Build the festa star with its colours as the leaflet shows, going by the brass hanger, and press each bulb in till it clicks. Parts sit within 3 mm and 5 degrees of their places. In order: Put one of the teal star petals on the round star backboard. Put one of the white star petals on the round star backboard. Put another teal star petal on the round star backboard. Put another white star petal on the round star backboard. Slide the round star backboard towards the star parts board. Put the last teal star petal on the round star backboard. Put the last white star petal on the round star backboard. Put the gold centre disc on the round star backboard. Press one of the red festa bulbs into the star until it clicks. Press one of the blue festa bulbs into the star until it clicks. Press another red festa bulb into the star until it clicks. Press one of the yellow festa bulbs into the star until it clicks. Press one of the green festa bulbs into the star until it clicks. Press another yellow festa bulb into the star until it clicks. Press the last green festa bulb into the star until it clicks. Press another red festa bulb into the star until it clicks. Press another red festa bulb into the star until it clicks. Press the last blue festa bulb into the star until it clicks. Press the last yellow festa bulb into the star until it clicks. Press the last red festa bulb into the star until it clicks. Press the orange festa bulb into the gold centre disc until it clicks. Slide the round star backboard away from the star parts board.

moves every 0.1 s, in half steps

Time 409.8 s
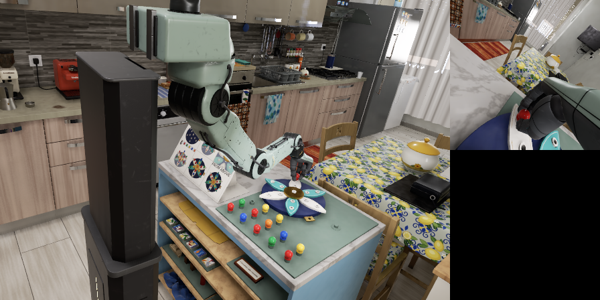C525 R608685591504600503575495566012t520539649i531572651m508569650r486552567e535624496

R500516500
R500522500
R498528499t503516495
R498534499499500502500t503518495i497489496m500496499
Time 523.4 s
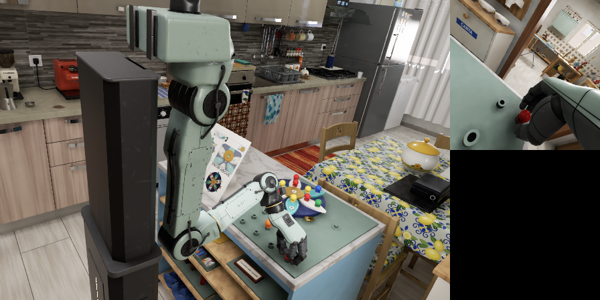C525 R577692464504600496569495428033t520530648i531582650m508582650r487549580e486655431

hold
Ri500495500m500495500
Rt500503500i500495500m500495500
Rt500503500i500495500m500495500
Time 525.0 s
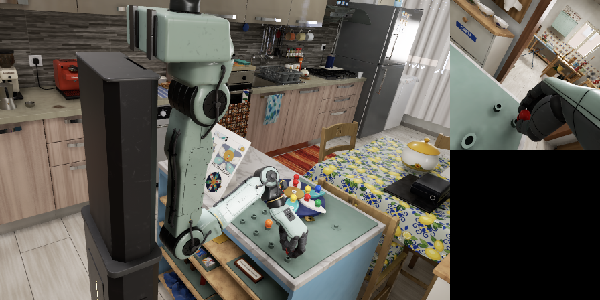C525 R577685464504600496569495428013t520539648i531570650m508570649r487549572e487655432

R502450508502498501500
R508450532500490500500t501516495r500501497
R514456558499480502500
R517470579499474502500
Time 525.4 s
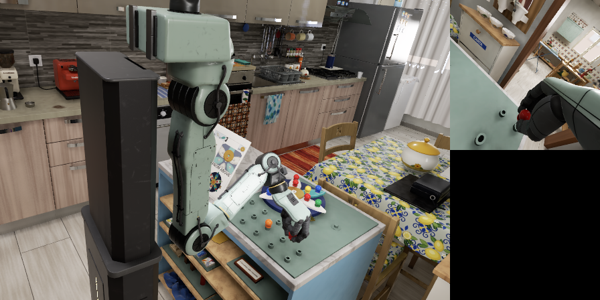C525 R579675473504600497577495436013t520539648i531570650m508570650r487550569e493656436

R519482590500470500500r500501498
R520492593500468500500
R519498590502468501500
R520500593503468499500
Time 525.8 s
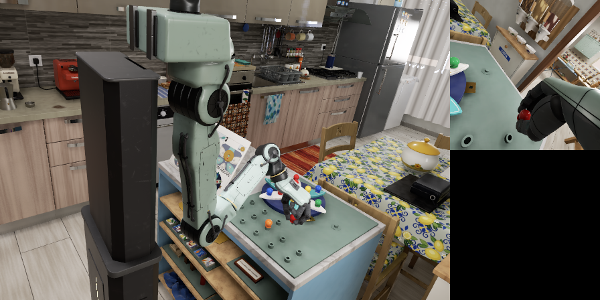C525 R583673493504600497590495456013t520539648i531570650m508570650r487551567e500655445

R522500594503468499500
R522500594502470501500
R520502593502468501500
R520502593503468499500
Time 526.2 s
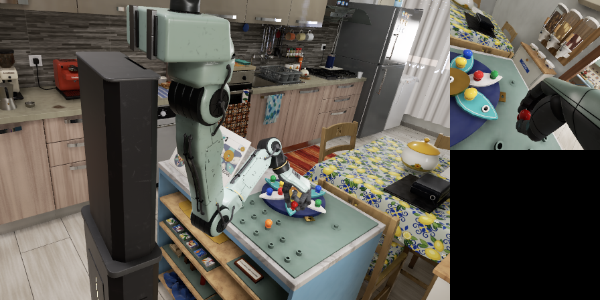C525 R588674514504600498598495479013t520539648i531570650m508570650r487551567e506653454

R520504588503470499500
R517510579503474499500
R514520565503478499500
R508530542503484499500
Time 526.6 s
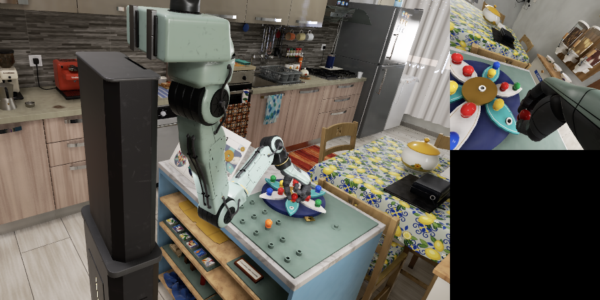C525 R591677531504600499600496498013t520539648i531570650m508570650r487551567e511650462

R504536519503492499500
R501532506
R500522500
R500512500
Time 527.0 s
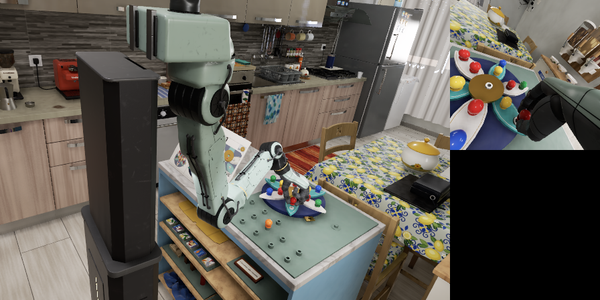C525 R591682532505600500600495500013t520539648i531570650m508570650r487551567e510651461

hold
hold
hold
R501502498
R500506500
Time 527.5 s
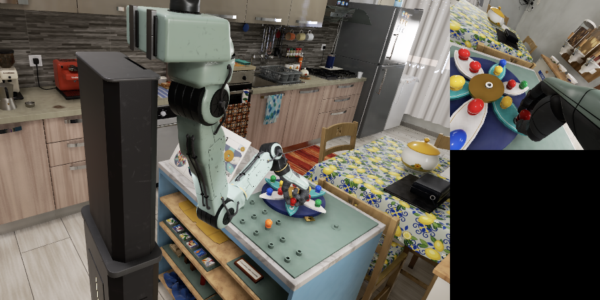C525 R592683532505600500600495499013t520539648i531570650m508570650r487551567e510651461

R500508500
R500506500
R500506500
R500506500
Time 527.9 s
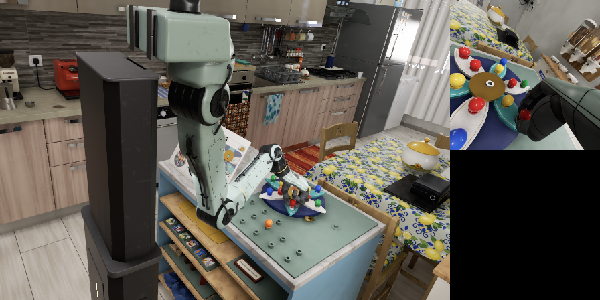C525 R592685532505600500600495500013t520539648i531570650m508570650r487551567e510651461

R500504500
R500502500
hold
Rt500516495
R500500500
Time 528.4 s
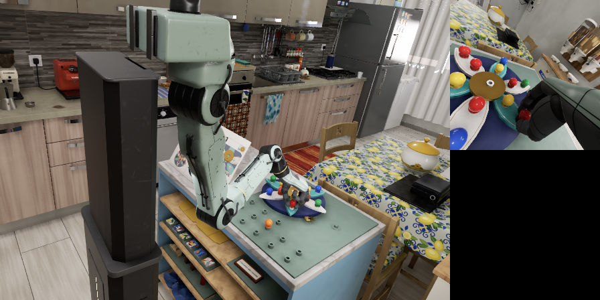C525 R592685532505600500600495500013t520539648i531570650m508570650r487551567e510651461

R500508500
R500516500
R500522500
R498526499
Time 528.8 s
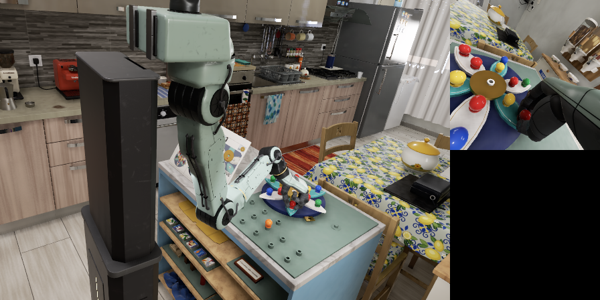C525 R592687533505600500600495499012t519539648i531570649m508570649r487551567e509651460

R498530499
R500534500t502514496i499493498m499493497
Rt501509498i499496499m500496499r500500501
R498530499t501504500i499498500m500498500r500499503
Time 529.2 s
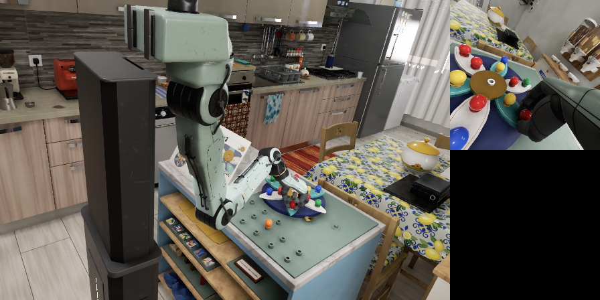C525 R592688533506600501600494499013t519538648i531570650m508570649r487551567e509651460

R498520499t501505499r500499505
R498506499
R498498499t502508498i499496499m500497499r500499503
R498492499t501509498i499495498m500496499
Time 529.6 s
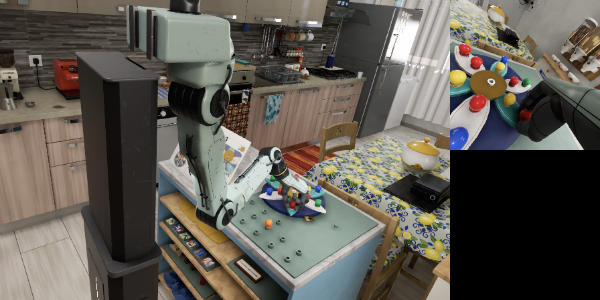C525 R592687533505600500600495499014t519537648i531570650m508570649r487550572e509651460

Rm500495498r499500500
R498494499t501509498i499494498r500500499
Rt501510497m500494497
Ri499493498m500493497r500501498
Rt500508498i499495498m500495498r500501499
R500496500t500503499i500498499m500498499r500500501
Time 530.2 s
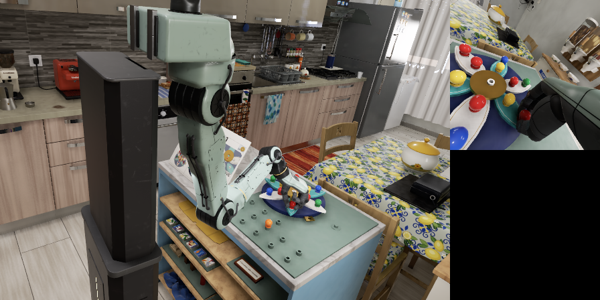C525 R592687533505600500600495500013t519538648i531570650m509571650r486551571e509651460

R500498500t500499500i500501500m500501500r500499501
R500496500
R500492500t500499500i500501500m500501500
R500484500i500501500m500501500
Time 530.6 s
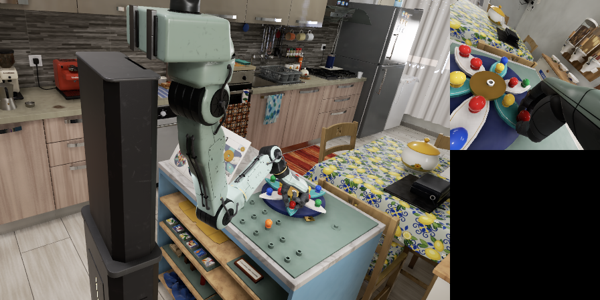C525 R592686533505600500600495500019t519535649i531573650m509573650r486550572e510651460

R498474499t500498500i499503500m500503500
R498462499t500495500i499508500m499508499r500499503
R494456494t501492499i499510499m499509498r500499505
R475470476500504500500t500495500i500507500m500506500r500499506
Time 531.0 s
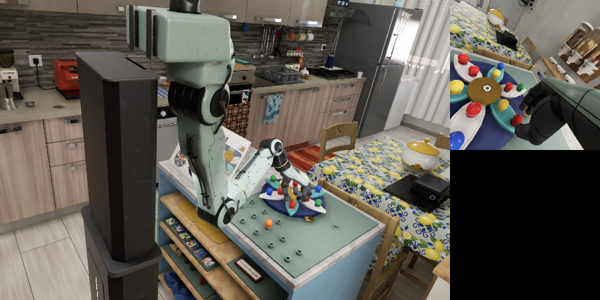C525 R591677531505600501600495499034t520529648i530582650m508582649r486549576e510651461

R457486457500510500500t500499500i500502500
R444496441497512501500t500502500r500500503
R436500433497514501500t500502500
R434502434500516500500
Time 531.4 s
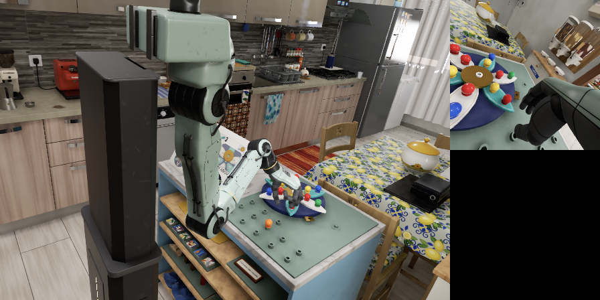C525 R578676518506600500599494489034t520530648i531582650m508583650r486548579e502654452

R437504436499516502500
R444510443499512502500
R454516450499510502500
R465522462498508503500
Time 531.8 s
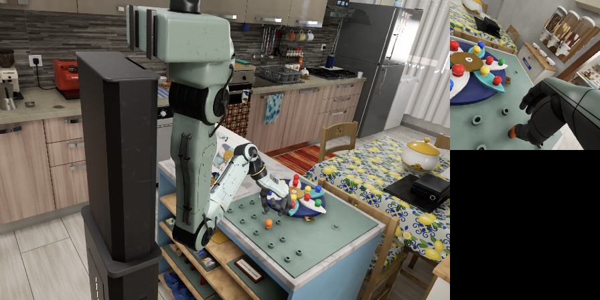C525 R566678506505600500598495480034t520530649i530582650m508583650r486548579e494656440

R478526476499506502500
R488526489
R497520498
hold
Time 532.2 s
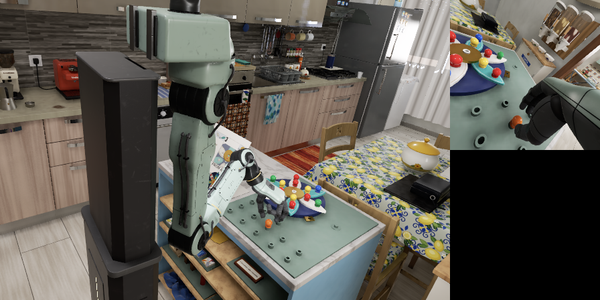C525 R564683504505600499598495478034t520530649i530582650m508583650r486548579e492656436

hold
R500500500
hold
R500504500
R500516500
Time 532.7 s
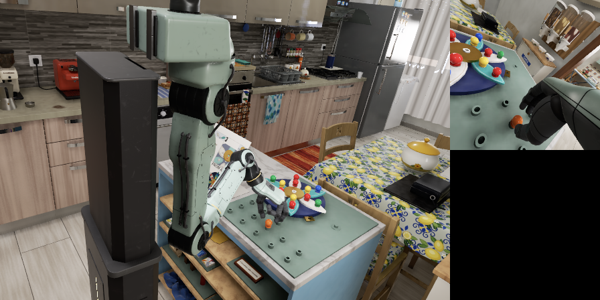C525 R564684504505600499598495478034t520530649i531582650m508583650r486548579e492656435

R500528500
R500532500
R500532500
R499524502500500500500
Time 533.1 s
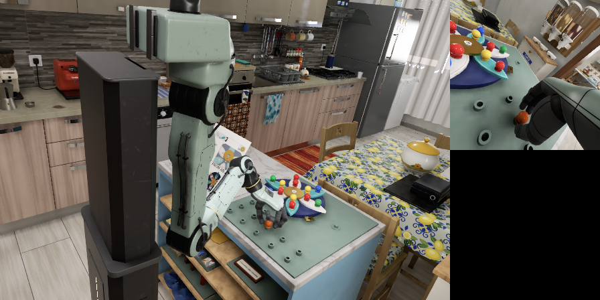C525 R564691504505600499598495478034t520530649i530582650m508583650r486548579e491656434

R500516500
R500506500
hold
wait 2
Rt500503500i500496500m500496500
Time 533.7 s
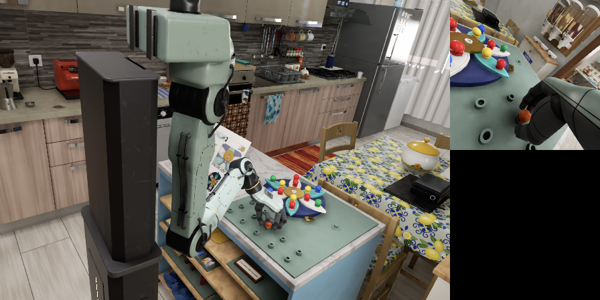C525 R564692504505600499598495478034t520530649i530582650m508583650r486548579e491656433

Rt500504500i500494500m500494500
Rt500504500i500494500m500494500
Rt500504500i500494500m500494500
Rt500504500i500494500m500494500
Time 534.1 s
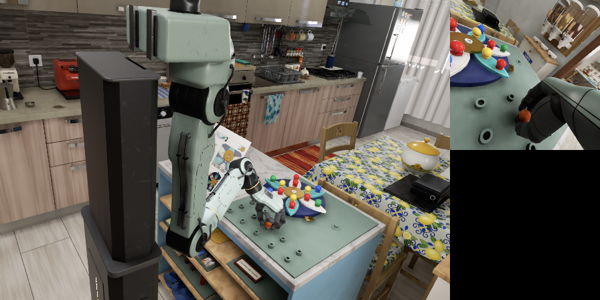C525 R564692504505600499598495478022t520535649i531575650m508576650r486548579e491656433

Ri500494500m500494500
Rt500504500i500494499m500494499
Rt500501500i500498499m500499499
Rt500507498i499497498m500497498r500500499
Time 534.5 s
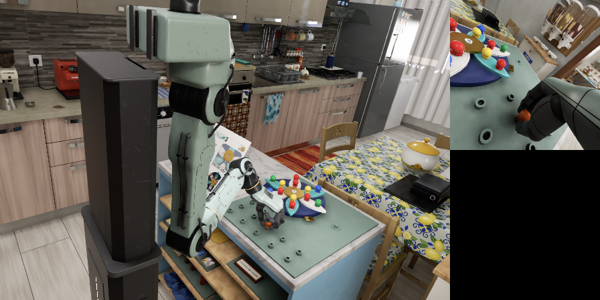C525 R564692504505600499598495478016t520536649i531570650m508571650r486548579e491656433

Rt501514496i499494498m499494497r500500496
Rt502518494i498491497m499492496
Rr500500496
R500496500m500492497r500500497
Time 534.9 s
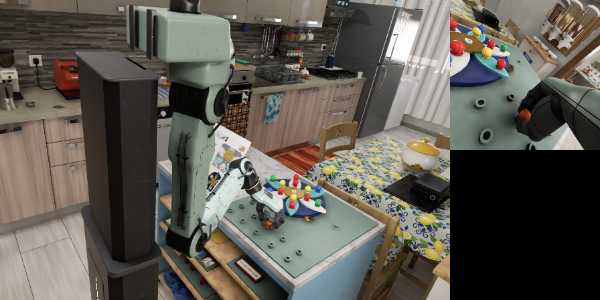C525 R564692504505600499598495478013t520539648i530570650m508570649r486548575e491656433

R500488500t501516495i499491497r500500497
R500478500r500501497
R500470500
R502460501r500501497
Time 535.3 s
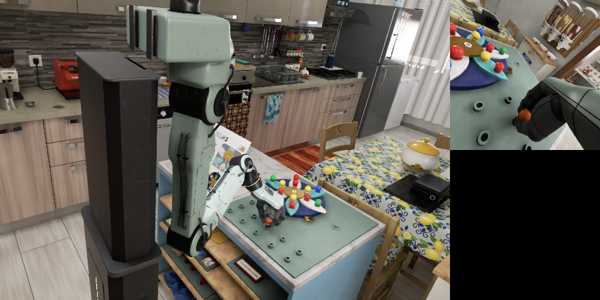C525 R564688504505600499598495478012t520539648i531570650m508570650r486549572e491656434

R504450505500498500500
R513446521499492502500r500501497
R529452546497482501500
R543464569498474499500
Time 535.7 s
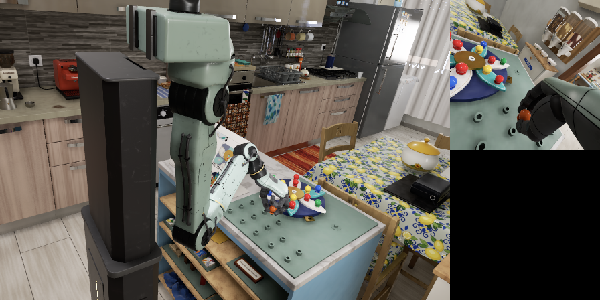C525 R567677510505600499599495486012t520539648i531570650m508570650r486550568e495655442

R549478581500468500500r500501499
R554490584502466501500
R554496584503464499500
R553498586501464498500
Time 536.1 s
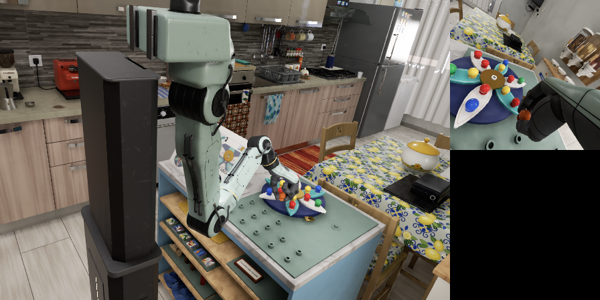C525 R579674528504600500599496511012t520539648i531570650m508570650r486551567e504653455

R553500586501464498500
R555500587503466499500
R555500587503466499500
R552502581503466499500
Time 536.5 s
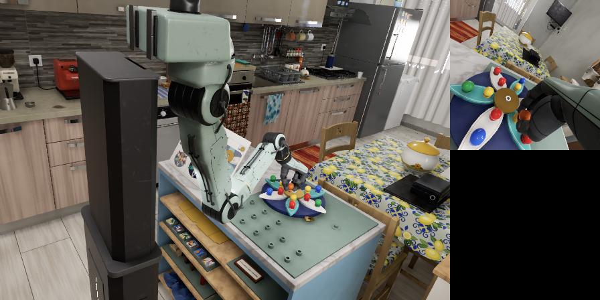C525 R591673548504600500593496538012t520539648i531570650m508570650r486551567e515648467

R546504572504470498500
R536512558504476498500
R522526539503484499500
R511532519503492499500
